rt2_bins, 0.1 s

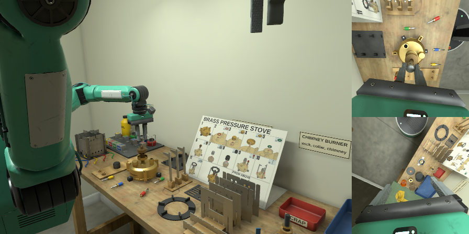R 402 -534 601, 0 0 -100, 65 76 0, 110. L 521 200 189, 0 0 -100, -100 3 0, 22. Base. Camera 36 -802 548, 55 80 -23, 82 -57 -4

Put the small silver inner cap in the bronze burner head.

0 128 128 128 128 128 128 0 128 128 127 128 128 128 223 128 128 128
